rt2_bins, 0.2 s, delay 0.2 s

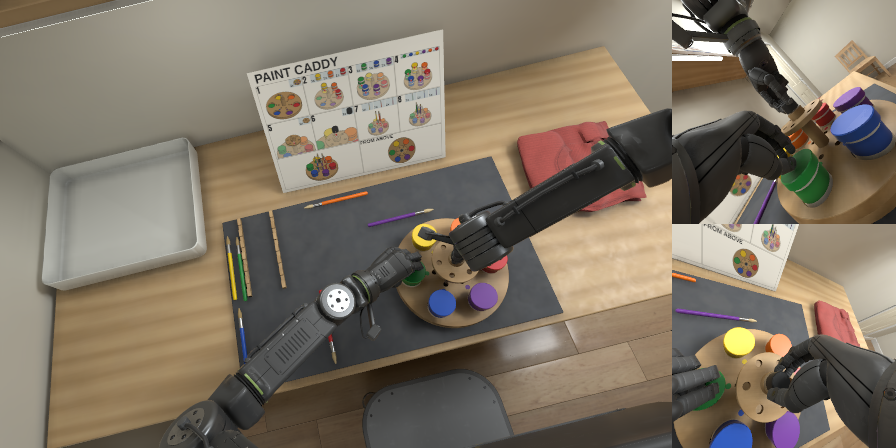R 409 -68 136, -19 18 -97, 72 -64 -26, 20, tips 14 23 104, 20 54 105, 5 57 105, -8 36 47, -18 35 43. L 416 18 85, 21 -53 -82, -31 76 -57, 2, tips 13 -33 104, 20 -48 105, 5 -48 105, -8 -34 55, -18 -33 50. Base. Camera 195 154 894, 40 0 -91, -22 -97 -9

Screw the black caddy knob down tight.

0 128 128 128 128 128 128 240 128 128 128 128 128 128 128 128 128 128 128 128 128 128 128 128 128 128 128 128 128 167 128 128 128 128 128 128 128 128 128 128 128 128 128 128 128 128 128 128
